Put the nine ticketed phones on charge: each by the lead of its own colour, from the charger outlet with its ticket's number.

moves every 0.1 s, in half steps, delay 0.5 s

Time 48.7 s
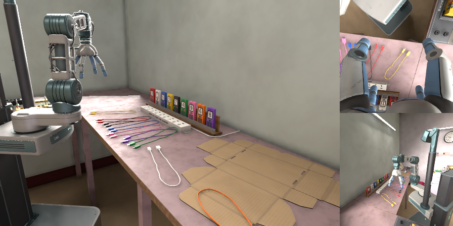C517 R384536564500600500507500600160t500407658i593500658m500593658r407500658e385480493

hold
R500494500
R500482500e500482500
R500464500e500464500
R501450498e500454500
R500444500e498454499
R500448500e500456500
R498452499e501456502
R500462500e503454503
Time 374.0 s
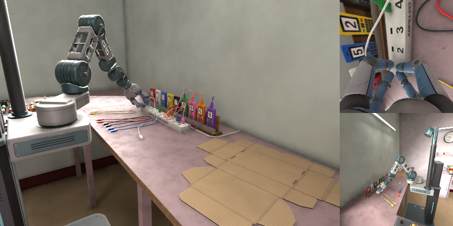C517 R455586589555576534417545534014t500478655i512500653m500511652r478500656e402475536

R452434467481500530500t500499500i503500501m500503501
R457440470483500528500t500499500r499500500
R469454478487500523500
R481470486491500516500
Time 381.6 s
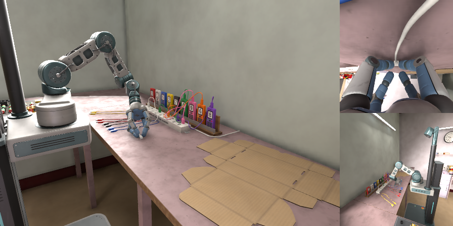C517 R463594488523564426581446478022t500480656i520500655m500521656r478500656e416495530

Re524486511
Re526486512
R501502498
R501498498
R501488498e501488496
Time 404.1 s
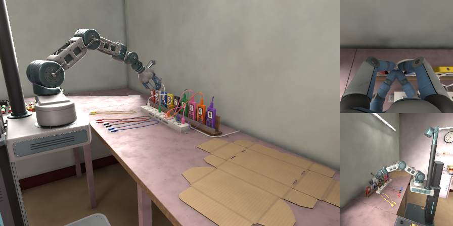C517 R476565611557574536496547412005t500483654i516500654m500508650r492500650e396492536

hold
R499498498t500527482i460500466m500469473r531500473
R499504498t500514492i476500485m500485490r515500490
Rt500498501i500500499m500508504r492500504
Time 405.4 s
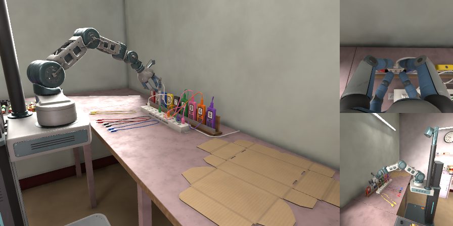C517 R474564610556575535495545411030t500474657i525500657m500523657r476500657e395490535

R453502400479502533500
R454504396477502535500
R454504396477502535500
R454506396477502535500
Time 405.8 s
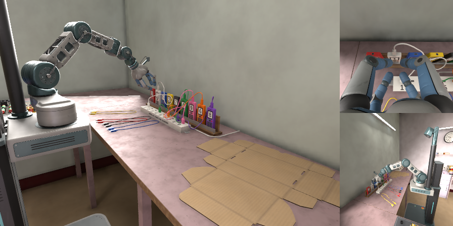C517 R464559601552578534493544410031t500475658i526500658m500525657r475500658e388483526

R456512397476500537500
R456518397476500537500
R459528400477502535500
R459536402479502533500e517502484
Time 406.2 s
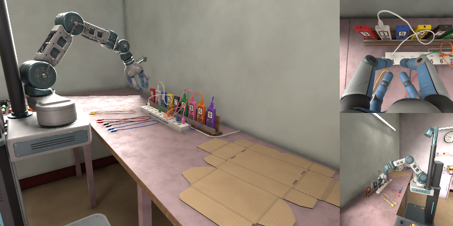C517 R453558580535591523484530406031t500475657i526500658m500525657r475500658e385475515

R460542404479502533500e524508490
R460546404479502533500e529512494
R461548407479500533500
R459546406479500533500
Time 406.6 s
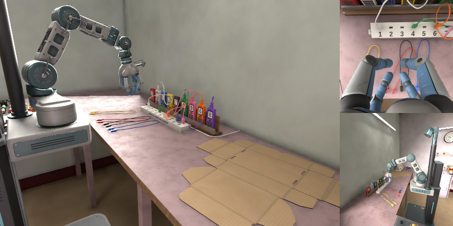C517 R443561558511599508479510403031t500475657i526500658m500525657r475500658e385470509

R463544409480502532500
R467542417481502530500
R473534438485500523500
R483522459490500514500
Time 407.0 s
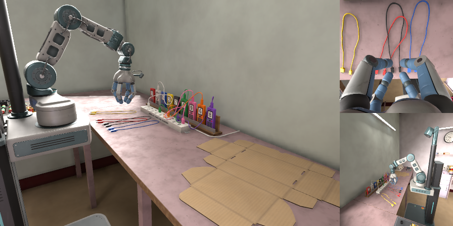C517 R434569537488599493477491403031t500475657i526500658m500525657r475500658e389471506

R491510481
R498502493498500501500
hold
hold
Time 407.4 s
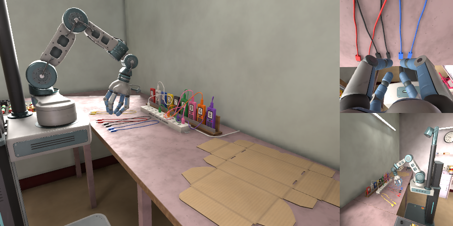C517 R425579518466592480481472406031t500475657i526500658m500525657r475500658e397474506

hold
hold
R501504502498500506500
R501510502494500513500
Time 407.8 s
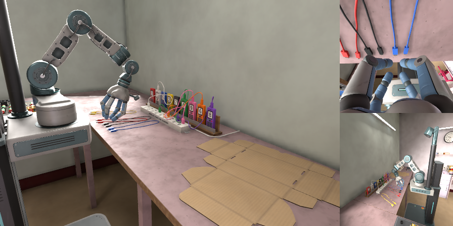C517 R422581512460588476483467407031t500475657i526500658m500525657r475500658e399475506

R503520505487498521500
R504526507481496528500e559558547
R506530508480496532500e567566554
R504532507481496530500
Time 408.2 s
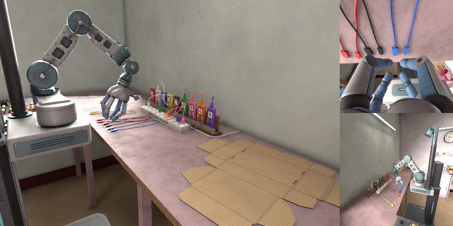C517 R422581512460588476483467407031t500475657i526500658m500525657r475500658e399476506

R503530505485498523500
R501526502492498514500
R500522500496500507500
R500520500
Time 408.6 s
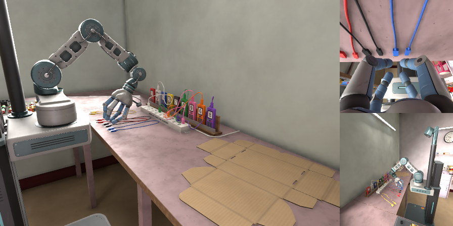C517 R423585513446577466491455411031t500475657i526500658m500525657r475500658e409483513

R500516500500500500500
R500510500
Ri502500500
Rt500498501
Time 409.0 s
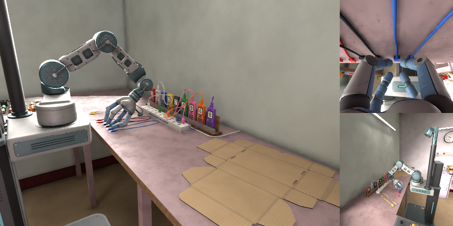C517 R423591514436565459500446416031t500475657i526500658m500525657r475500658e421494522

Rt500497502i504500501
Rt500496502i505500501
Ri504500501m500495500r505500500
Rt500497501i503500501
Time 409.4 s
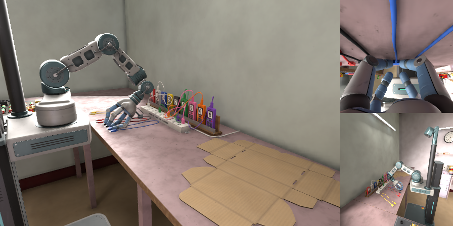C517 R423593514435564458501446416029t500477656i523500657m500525657r475500658e422497523

Rr505500500
Rt500499501i502500501m500499500r501500500
Rt500501500i498500500m500497498r504500498
Rr503500498
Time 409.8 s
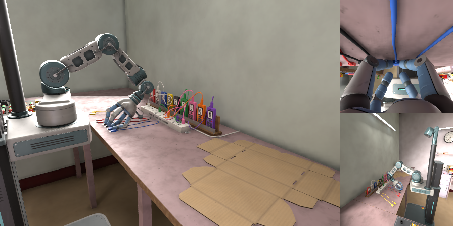C517 R423593514435564458501446416029t500477656i523500656m500525657r475500658e422497523

Rt500501500i498500500r504500498
Rr502500499
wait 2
R501500498
R501494498
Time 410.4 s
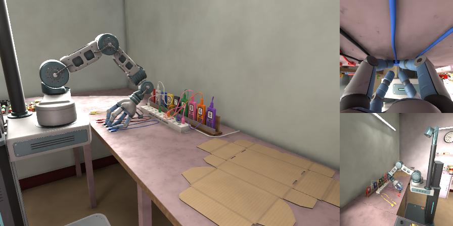C517 R423593514435564458500446416021t500478656i522500656m500519656r482500656e422497523

R502486494
R505480491500502500500t500502499i497500499m500499500
R512484481500506500500
R521492471500510500500
R522500469500510500500
R518506476500508500500
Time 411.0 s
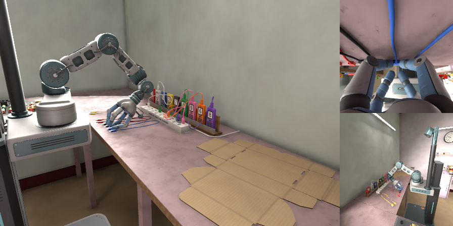C517 R423593514436564458500446416021t500478657i523500657m500518656r483500656e422497523

R508512488
R504516495500502500500
R502514499
R502512501
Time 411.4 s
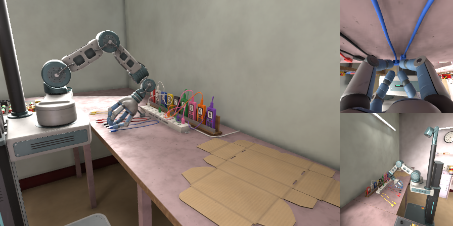C517 R426590510434564462496446416020t500478657i523500657m500517655r483500656e424494521

R500508500
hold
hold
Rt500504499i494500497m500495498r505500498
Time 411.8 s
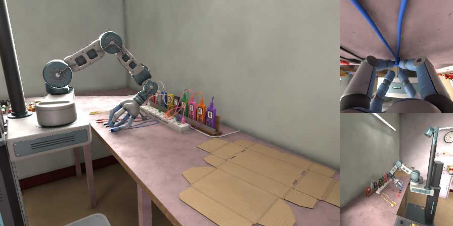C517 R428592507432564464494446416020t500478656i522500656m500517655r483500656e428495519

R500502500t500514494i479500489m500481489r519500489
R500494500501500496500t500524486i465500476m500467476r533500476
R500482500502500492500t500529481i458500467m500465470r535500470
R499464502506500487500t500524485i464500474m500474480r526500480
R505454506510500482500t500517490i471500482m500481487r519500487
R515456513514498475500t500512494i479500488m500489493r511500493
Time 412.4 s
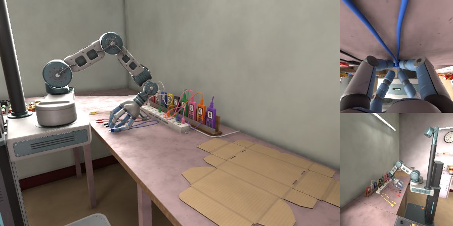C517 R428593507432564464493446416019t500478656i521500656m500517655r483500655e428496519

R525462522517498472500t500510496i481500490m500491495r510500495
R533468529518498468500t500511495r510500494e444462473
R538472532519498466500e445470473
R538476532519498466500
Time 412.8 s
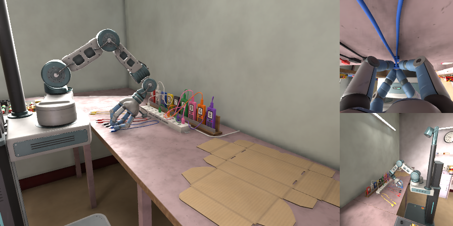C517 R428589507436569466490449415008t500481655i520500655m500508651r492500651e424491517

R538476532519498466500
R538478532521498467500t500514493i478500488m500487492r513500492
R538478532521498467500t500512494i481500489m500489493r511500493
R538480532521498467500t500514493i478500488m500487492r513500492
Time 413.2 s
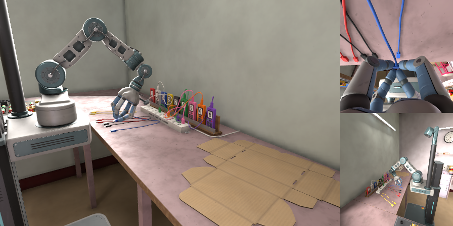C517 R433582512452584474482462409011t500480656i520500656m500510652r491500652e412481511

R540484535519498466500t500513494i479500489m500488493
R540492533519498466500t500512494i481500489m500489493r511500493
R540500533521496467500t500513493i478500488m500487492r513500492
R540506533521496467500t500517491i473500484m500483488r517500488
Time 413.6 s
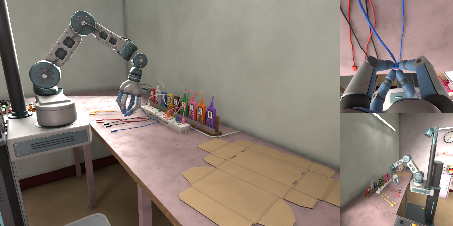C517 R442577519475596486476480405011t500480656i520500656m500510652r491500652e402475506

R540510533521498467500t500520489i469500480m500479485r521500485
R540512533521498467500t500522487i465500476m500475481r525500481e489508488
R540514533521498467500t500525485i462500472m500472478r528500477e493512489
R542514534522496467500t500528482i459500467m500469473r531500473
